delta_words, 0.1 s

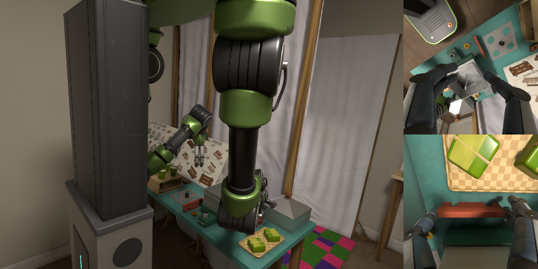R 277 599 928, -1 100 -1, -68 -1 -73, 120, tips 0 -67 144, 12 74 147, -12 65 147. L 6 363 1017, 4 100 4, -10 -3 99, 46, tips 0 32 145, 12 -31 146, -12 -31 146. Base. Camera 1436, 1 23 97, 100 -6 0

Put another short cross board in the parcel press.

R right 0 close 17t500514504i500500500m500488502 L right 0 open 1t500501500i500500500m500500500 B500500500
